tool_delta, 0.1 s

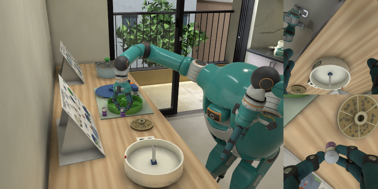R -94 557 1134, 0 100 1, 94 0 -33, 17, tips 0 -18 145, 12 17 147, -12 15 146. L 290 452 667, -19 97 13, -58 -1 -82, 126, tips 0 75 145, 12 -74 147, -12 -74 147. Base. Camera 675, 0 39 92, 100 -1 0

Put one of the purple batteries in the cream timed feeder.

R463550501499499477485t500513495i500489496m500490496 L500500500 B500500500
